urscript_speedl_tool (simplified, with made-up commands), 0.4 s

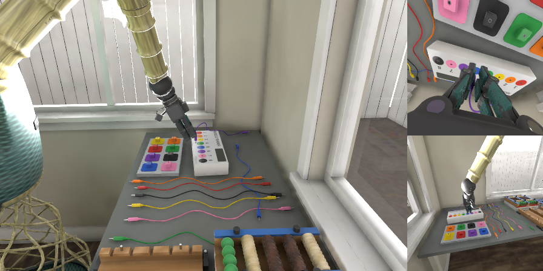R -65 453 1023, 43 90 3, -7 0 100, 11. Camera 574, -1 41 91, 100 2 0

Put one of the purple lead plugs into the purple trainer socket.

speedl(in_tool([-0.028, -0.073, 0.046, 0.00, 0.00, 0.00]), a=5)
rq_move(255)
